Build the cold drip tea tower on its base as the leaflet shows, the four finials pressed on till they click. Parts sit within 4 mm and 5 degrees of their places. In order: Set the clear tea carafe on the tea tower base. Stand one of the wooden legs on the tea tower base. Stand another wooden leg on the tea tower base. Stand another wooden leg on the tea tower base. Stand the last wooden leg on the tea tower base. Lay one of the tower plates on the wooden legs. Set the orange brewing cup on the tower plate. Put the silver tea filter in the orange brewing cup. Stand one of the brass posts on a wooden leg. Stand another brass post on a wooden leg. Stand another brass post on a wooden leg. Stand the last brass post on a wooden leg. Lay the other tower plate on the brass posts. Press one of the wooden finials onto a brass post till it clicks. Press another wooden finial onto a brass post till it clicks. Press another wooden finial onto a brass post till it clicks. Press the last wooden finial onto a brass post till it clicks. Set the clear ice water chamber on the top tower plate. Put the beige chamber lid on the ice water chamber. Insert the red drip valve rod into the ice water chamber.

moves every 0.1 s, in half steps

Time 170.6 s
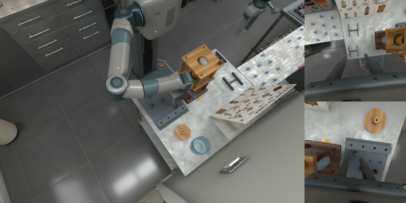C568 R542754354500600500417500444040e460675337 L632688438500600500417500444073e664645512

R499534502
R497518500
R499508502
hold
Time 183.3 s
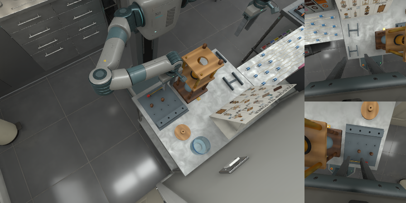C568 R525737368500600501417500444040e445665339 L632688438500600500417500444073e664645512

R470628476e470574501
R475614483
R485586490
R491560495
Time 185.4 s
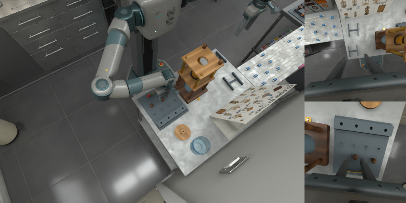C568 R521765365500600500417500444040e442682339 L632688438500600500417500444073e664645512

R499562502
R499548502
R499526502
hold
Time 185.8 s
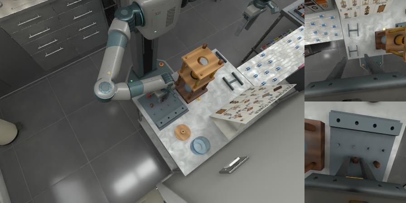C568 R521774364500600499417499444040e442687339 L632689438500600500417500444073e664645512

R499502502
hold
hold
R499498502500500500474
hold
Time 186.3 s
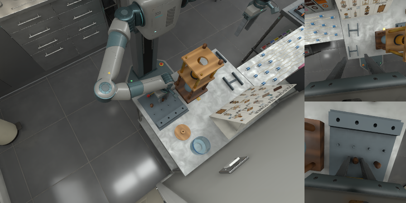C568 R521774365500600499417499444039e442687339 L632689438500600500417500444073e664645512

hold
hold
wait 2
R499482502
R499462502
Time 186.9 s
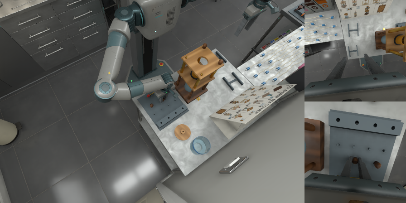C568 R521774365500600499417499444023e443687339 L632689438500600500417500444073e664645512

R504426501e501454496
R510396501
R523374501
R533364505
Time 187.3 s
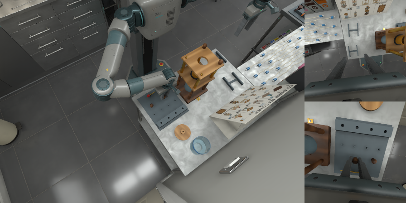C568 R523760364500600499417500444023e443679339 L632689438500600500417500444073e664645512

R543362506
R547362504e549420498
R550362504e550416501
R550362504
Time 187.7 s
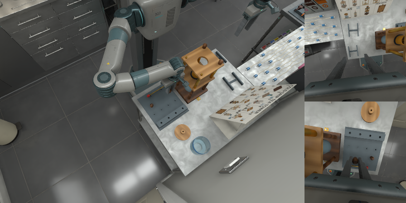C568 R530738365500600499417499444023e450666338 L632689438500600500417500444073e664645512

R550362507
R550362507
R551362505e550424512
R551364505e555424516
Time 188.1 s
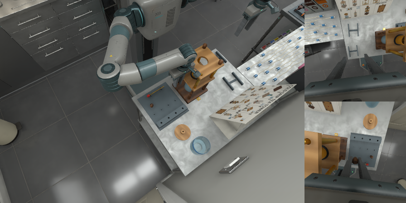C568 R538716365500600499417499444023e458653340 L632689438500600500417500444073e664645512

R553364504e552424519
R554366505e560426523
R565372504e570430527
R578384505e583436530
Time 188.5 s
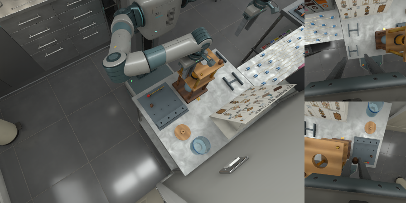C568 R548694366500600500417499444023e467641343 L632688438500600500417500444073e664645512

R593412507e596452530
R597446508e598470527
R580486506e578492518
R551516505500500497500e550508507
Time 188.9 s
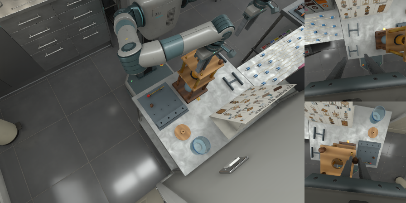C568 R563683367499600500417499444023e482634348 L632689438500600500417500444073e664645512

R524528503
R506526500
R499516502
R497510500
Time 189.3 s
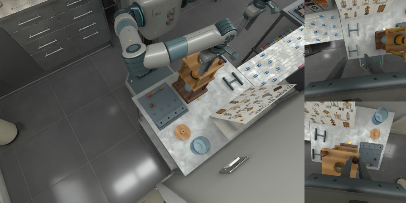C568 R566687367500600500417500444023e485636348 L632688438500600500417500444073e664645512

R499506502
hold
hold
hold
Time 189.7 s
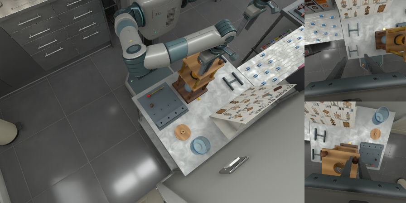C568 R566688367500600500417500444023e485637348 L632689438500600500417500444073e664645512

hold
hold
R496498502
R494498500
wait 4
R497500500
R498504499
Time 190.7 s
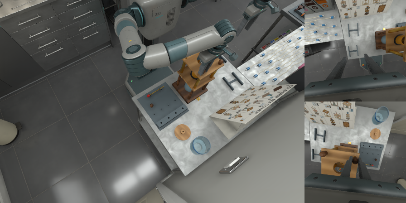C568 R566688367500600500417500444023e484637348 L632689438500600500417500444073e664645512

R498508499
R498510499
R498512499
R497512500
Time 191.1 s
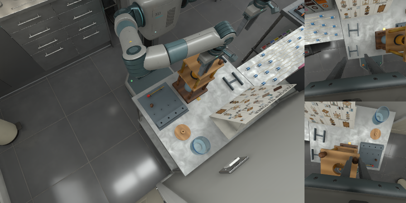C568 R566690367500600500417500444023e485638347 L632689438500600500417500444073e664645512

R497512500
R497510503
R496512502
R497512500
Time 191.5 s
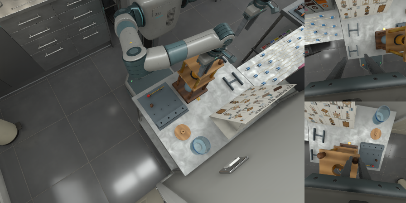C568 R566692367500600500417500444023e485639347 L632689438500600500417500444073e664645512

R497512500
R497512500
R497514500
R497518500
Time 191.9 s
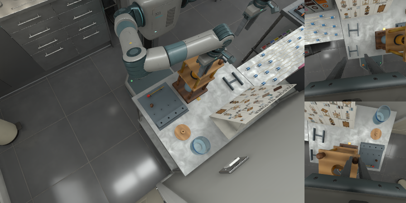C568 R566693367501600499417500444023e485639347 L632688438500600500417500444073e664645512

R497520500
hold
hold
hold
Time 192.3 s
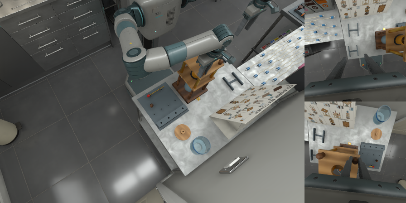C568 R567694367501600500417500444023e485640346 L632689438500600500417500444073e664645512

hold
R496506499
R496498499500500503517
hold
hold
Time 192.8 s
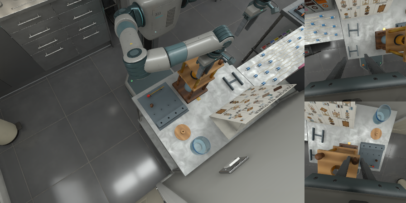C568 R566694367500600500417500444040e485640346 L632689438500600500417500444073e664645512

hold
hold
hold
hold
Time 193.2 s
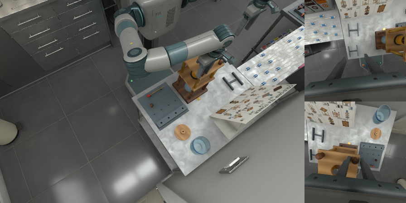C568 R566693367500600500417499444040e485640347 L632688438500600500417500444073e664645512

R497498500
hold
hold
R496480502
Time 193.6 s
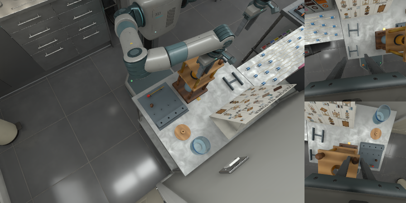C568 R566693367500600500417499444040e485640347 L632689438500600500417500444073e664645512

R496462502
R487432499
R473416498e482458514
R440436490e448470502
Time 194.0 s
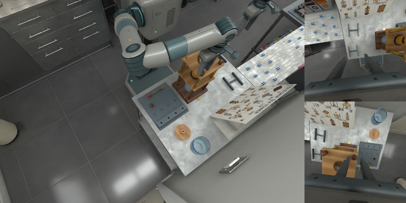C568 R564683366500600500417499444040e484636348 L632689438500600500417500444073e664645512

R408476483
R388528479
R385566476
R394594479
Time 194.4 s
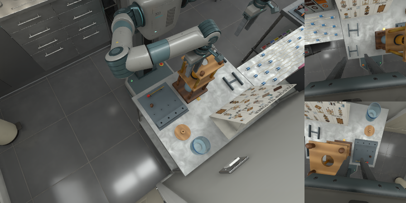C568 R548687363500600499417500444040e469637345 L632688438500600500417500444073e664645512

R404610482e403572474
R410616485e404572479
R413620487e407572485
R413620487e410572490
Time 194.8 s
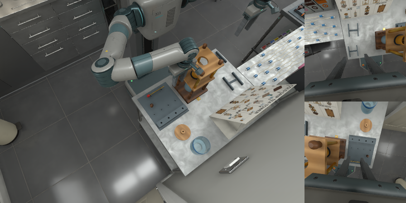C568 R534706360500600499417500444040e453648341 L632689438500600500417500444073e664645512

R413620485
R414620486
R414620486
R414620486
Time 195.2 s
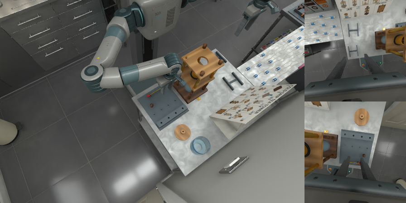C568 R520726357500600500417500444040e439661341 L632688438500600500417500444073e664645512

R414620486e413570517
R415622484e412566521
R420620485e419558525
R431616488 Le500498500
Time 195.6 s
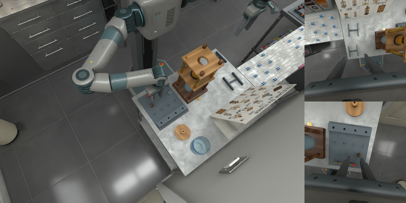C568 R507746354500600500417500444040e424672344 L632689438500600500417500444073e664645512

R446604492
R466580497
R482558500
R492534501
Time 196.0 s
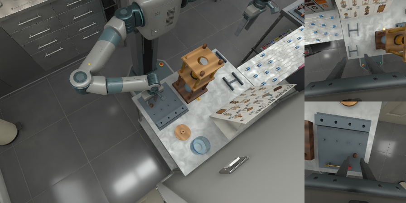C568 R501759353500600500417500444040e418678346 L632688438500600500417500444073e664645513

R497518500
R499508502
hold
hold
hold
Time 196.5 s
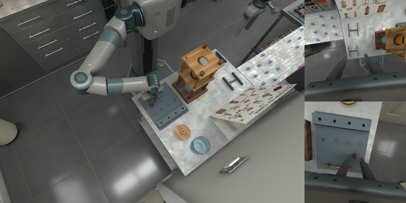C568 R501761353500600500417500444040e418679347 L632689438500600500417500444073e664645512

hold
hold
R500498503
R502498501
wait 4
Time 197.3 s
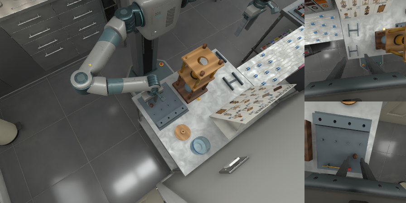C568 R501761353500600500417500444040e418679346 L632688438500600500417500444073e664645513

R500512503501500498500
R502528501
R502552501
R501566498
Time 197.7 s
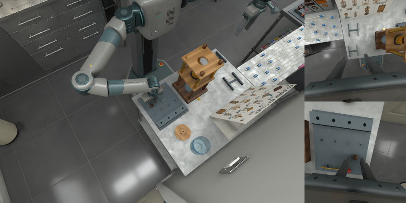C568 R502766353500600500417500444040e418681346 L632688438500600500417500444073e664645513

R500562500
R499546502
R499526502
hold
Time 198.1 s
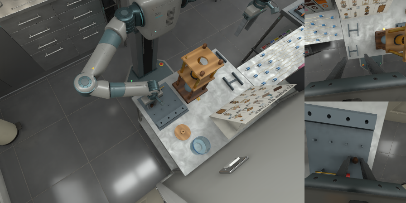C568 R502774353500600501417500444040e419685346 L632688438500600500417500444073e664645513

hold
hold
hold
R500498503500500500474
hold
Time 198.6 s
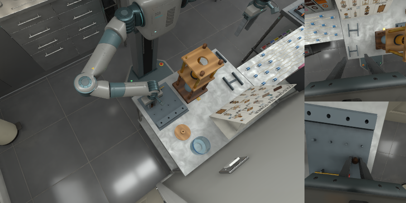C568 R502774353500600500417500444024e419685346 L632688438500600500417500444073e664645513

hold
hold
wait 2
R500482500
R502460501
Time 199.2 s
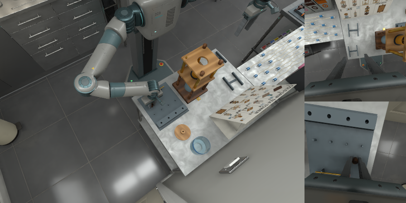C568 R502773353500600500417500444023e420685346 L632688438500600500417500444073e664645513

R506426508
R515396516
R529378528
R542372540e543442482
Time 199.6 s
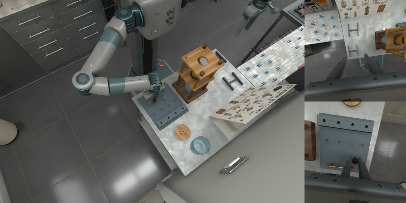C568 R505757356501600500417501444023e420680346 L632688438500600500417500444073e664645513

R550372549e557436478
R556374554e568432477
R558374556e577430479
R558374556e581426483
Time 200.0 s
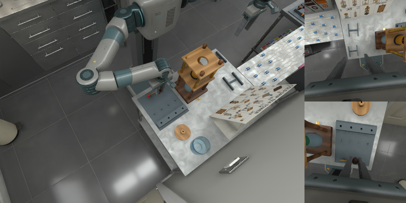C568 R514737364500600500417500444023e430669342 L632688438500600500417500444073e664645512

R558374556
R558376556
R559376557
R560376556e584416504
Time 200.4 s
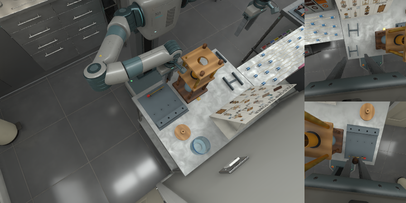C568 R522719371500600500417500444023e443657341 L632689438500600500417500444073e664645512

R558376556e583412511
R558376556e581412517
R556380554e579416522
R556388554
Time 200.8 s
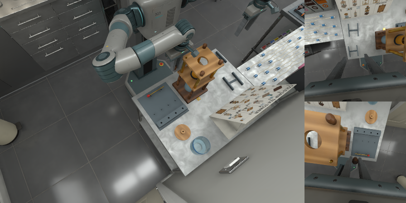C568 R533697381500600500417500444023e456642343 L632688438500600500417500444073e664645512

R552408550
R549428548
R553444552
R558456556e577456527
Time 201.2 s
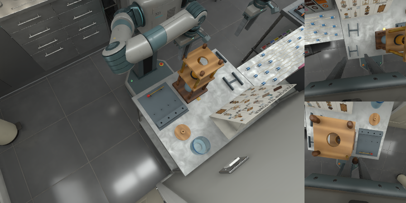C568 R542685389500600500417500444023e468632347 L632689438500600500417500444073e664645513

R550482546
R535506533
R514522517
R502524507
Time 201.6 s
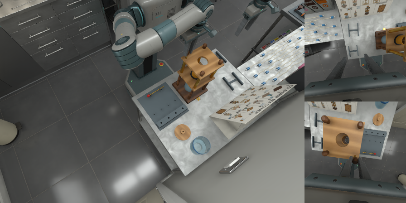C568 R548686395500600500417500444023e476629350 L632689438500600500417500444073e664645513

R497518500
R497512500
R499506502
hold
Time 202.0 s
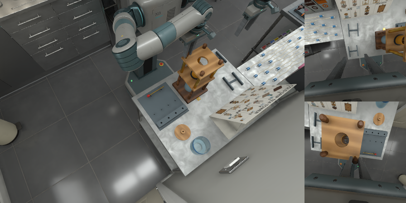C568 R548688395500600500417500444023e477630349 L632689438500600500417500444073e664645513

hold
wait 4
R494498500
hold
hold
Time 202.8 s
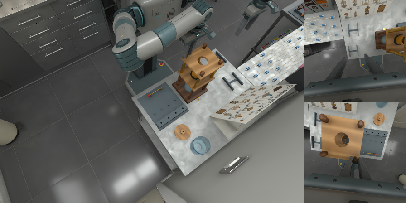C568 R548688395500600500417500444023e477630349 L632689438500600500417500444073e664645513

hold
hold
R497502500
R498506499
R498510499
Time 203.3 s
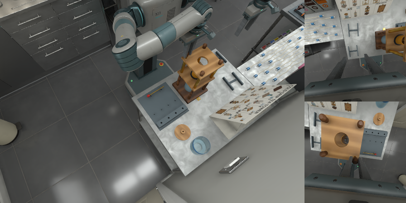C568 R548688394500600500417500444023e477631349 L632689438500600500417500444073e664645513

R500510500499500502500
R500512500
R499512502
R497512500
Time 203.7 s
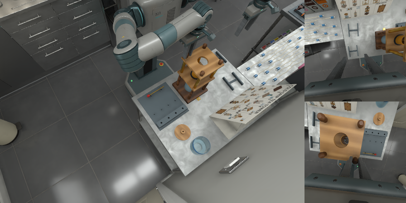C568 R548690394499600500417499444023e478632349 L632689438500600500417500444073e664645513

R497512500
R496512499
R497512500
R497512500
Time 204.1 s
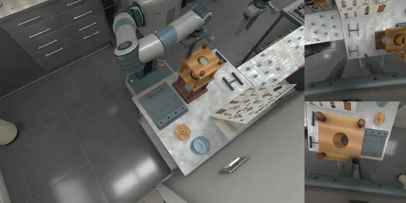C568 R548693394499600500417499444023e478633348 L632689438500600500417500444073e664645513

R496512502
R496516502
R497520500
R497520500
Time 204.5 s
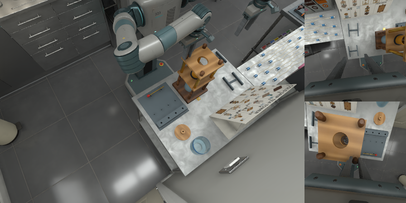C568 R548693394500600500417500444023e478633348 L632689438500600500417500444073e664645513

hold
hold
hold
hold
R496506499
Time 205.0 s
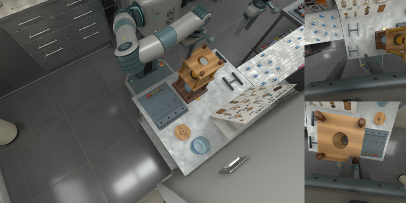C568 R548694394500600500417499444023e478634348 L632689438500600500417500444073e664645512

R496500499500500500517
R497498500
hold
hold
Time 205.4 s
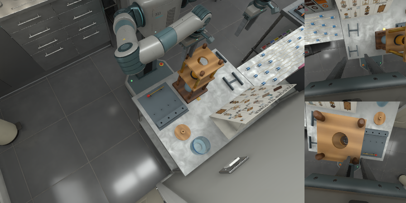C568 R548694394499600500417499444040e478634348 L632689438500600500417500444073e664645512

hold
R496496502
hold
hold
R497484500e496488505
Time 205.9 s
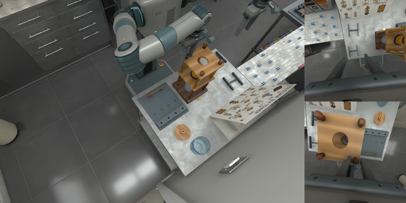C568 R548694394500600500417499444040e478634348 L632689438500600500417500444073e664645513

R497464500
R499436492
R501418477
R510426440497500497500
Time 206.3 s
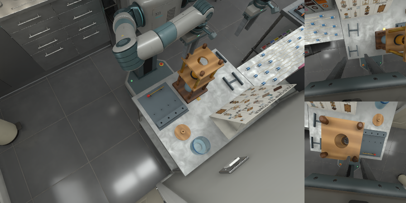C568 R548686393500600500417500444040e477629349 L632689438500600500417500444073e664645513

R518450404494500495540e479500497
R524480375490500494540
R528500362488500492540
R527510356487500491540
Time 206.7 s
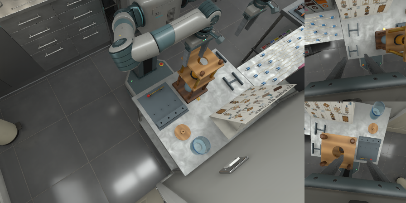C568 R553680376502600496417500444098e473631348 L632689438500600500417500444073e664645513

R528514359487500491530e488534484
R524516372488500492500
R521518385490500494500
R520530398491500495500
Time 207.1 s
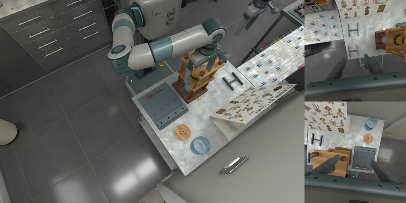C568 R557682355507599491417500444128e472636346 L632689438500600500417500444073e664645513

R519546402491500495500
R522562399490500494500
R521576394490500494500
R522582389490500494500e505552483
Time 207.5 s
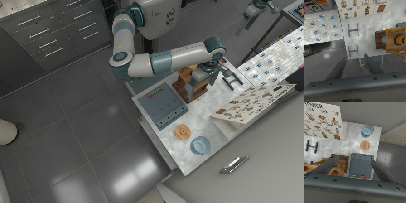C568 R561691338509599486417500444128e472643343 L632689438500600500417500444073e664645513

R522584387490500494500
R522584387488500492500
R524584385488500492500
R524584385488500492500
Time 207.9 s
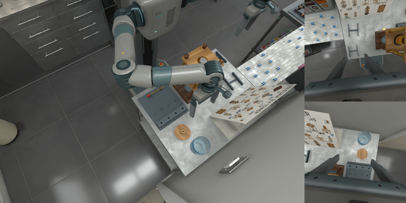C568 R565705320512597482417500444128e473652341 L632689438500600500417500444073e664645513

R524584385490500494500
R524584385490500494500
R524584385490500494500
R524586388488500492500
